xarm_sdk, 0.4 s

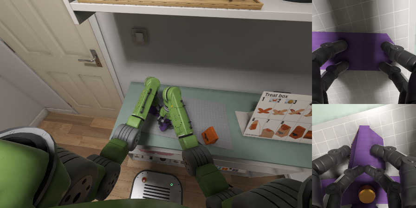R 448 -1 836, -17 5 -98, 28 96 0, 29, tips 18 -27 146, 18 18 147, -18 7 147, -18 -7 148. L 562 100 821, 1 0 -100, 31 95 0, 50, tips 18 33 146, 18 -33 147, -18 -33 147, -18 33 147. Base. Camera 105 11 1523, 58 9 -81, 15 -99 0
right.set_servo_cartesian([447.9, -1.4, 836.2, -180.0, -10.1, 163.6])
right.set_gripper_position(198)
right.move_thumb(18.4, -27.1, 146.4)
right.move_index(18.4, 18.2, 146.9)
right.move_middle(-18.4, 6.6, 147.5)
right.move_ring(-18.4, -6.8, 147.5)
left.set_servo_cartesian([562.5, 99.9, 820.8, 180.0, 0.4, 162.1])
left.set_gripper_position(336)
left.move_thumb(18.5, 32.5, 146.2)
left.move_index(18.4, -33.3, 146.6)
left.move_middle(-18.4, -33.2, 146.5)
left.move_ring(-18.4, 32.8, 146.8)
base.move(0.0, 0.0, 0.0)

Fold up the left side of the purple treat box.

right.set_servo_cartesian([446.2, -0.5, 834.8, -180.1, -0.9, 163.6])
right.set_gripper_position(137)
right.move_thumb(18.4, -26.8, 146.3)
right.move_index(18.4, 8.8, 147.0)
right.move_middle(-18.4, 4.1, 147.2)
right.move_ring(-18.4, -4.5, 146.7)
left.set_servo_cartesian([561.1, 99.8, 815.8, 180.0, 0.2, 162.1])
left.set_gripper_position(362)
left.move_thumb(18.5, 33.3, 147.0)
left.move_index(18.4, -36.3, 147.5)
left.move_middle(-18.4, -33.4, 146.5)
left.move_ring(-18.4, 34.0, 147.5)
